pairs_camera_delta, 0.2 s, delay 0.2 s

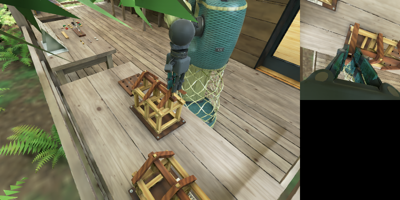R 108 -63 701, 0 72 69, -60 -55 58, 18. Base. Camera 743, 0 -72 -69

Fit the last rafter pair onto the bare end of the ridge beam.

position x=-5 y=+8 z=+12 rotation rx=+0.0 ry=+0.7 rz=+0.7 grip=-8 | base forward=+0 left=+0 turn_left=+0.0
